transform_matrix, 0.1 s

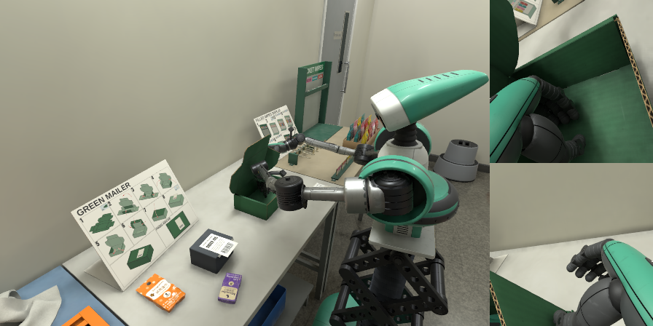R 632 -199 143, 13 85 -51, 99 -14 2, 54, tips 13 15 124, 21 84 126, 4 84 125, -12 85 121, -28 87 109. L 564 -91 16, -1 -1 -100, -29 96 -1, 21, tips 16 -30 122, 21 -65 124, 4 -67 124, -12 -73 122, -28 -75 109. Base. Camera 54 990 758, 46 -78 -43, -86 -50 -1
right matrix: 0.050 0.991 0.128 0.632 0.511 -0.135 0.849 -0.199 0.858 0.023 -0.513 0.143; gripper: 0.054; thumb: 0.013 0.015 0.124; index: 0.021 0.084 0.126; middle: 0.004 0.084 0.125; ring: -0.012 0.085 0.121; little: -0.028 0.087 0.109
left matrix: -0.958 -0.287 -0.007 0.564 -0.287 0.958 -0.009 -0.091 0.009 -0.007 -1.000 0.016; gripper: 0.021; thumb: 0.016 -0.030 0.122; index: 0.021 -0.065 0.124; middle: 0.004 -0.067 0.124; ring: -0.012 -0.073 0.122; little: -0.028 -0.075 0.109
base: 0.000 0.000 0.000

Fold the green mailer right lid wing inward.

right matrix: 0.054 0.992 0.115 0.640 0.505 -0.127 0.854 -0.156 0.861 0.012 -0.508 0.144; gripper: 0.061; thumb: 0.015 0.008 0.125; little: -0.027 0.086 0.109
left matrix: -0.958 -0.286 -0.012 0.563 -0.286 0.958 -0.005 -0.089 0.013 -0.001 -1.000 0.002; gripper: 0.029; thumb: 0.016 -0.026 0.123; index: 0.021 -0.070 0.125; middle: 0.004 -0.071 0.125; little: -0.027 -0.075 0.109
